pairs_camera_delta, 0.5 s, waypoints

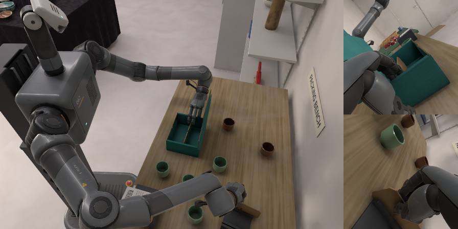R 246 337 902, 39 72 57, 37 -69 62, 0, tips 16 41 123, 24 54 124, 6 54 124, -13 40 61. L 108 21 1211, -11 91 41, 27 -37 89, 60, tips 17 -9 124, 27 -85 125, 6 -85 125, -13 -41 67. Base. Camera 941, 0 -69 -72

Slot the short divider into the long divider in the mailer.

R: position x=-1 y=-12 z=-11 grip=+1 thumb thumb_x=+7 thumb_y=+36 thumb_z=-21 index index_x=-2 index_y=-19 index_z=-9 middle middle_x=+0 middle_y=-18 middle_z=-11 ring ring_x=+0 ring_y=+1 ring_z=-4 | L: position x=+0 y=+0 z=+0 grip=+1 thumb thumb_x=+0 thumb_y=+0 thumb_z=+0 index index_x=+0 index_y=+0 index_z=+0 middle middle_x=+0 middle_y=+0 middle_z=+0 ring ring_x=+0 ring_y=+0 ring_z=+0 | base forward=+0 left=+0 turn_left=+0.0
